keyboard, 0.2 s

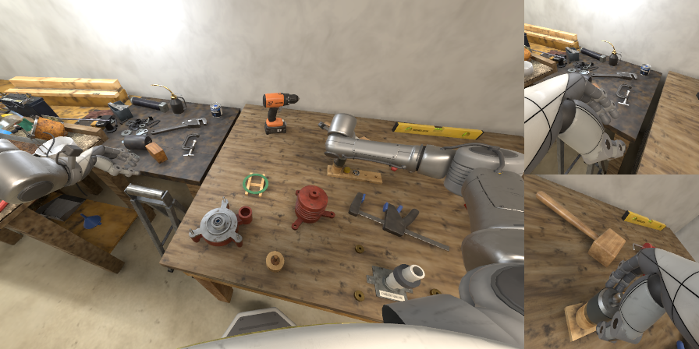R 349 582 608, 0 100 0, 84 0 55, 52, tips 13 17 134, 26 85 135, 7 85 135, -11 43 71. L -389 422 397, 54 77 35, 54 0 -84, 34, tips 14 -26 134, 26 -76 135, 7 -76 136, -11 -43 71. Base. Camera 688, 0 76 65, 100 0 0

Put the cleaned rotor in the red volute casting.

R> x7 thumb 0 2 0 index 0 -3 0 middle 0 -3 0 L> x1
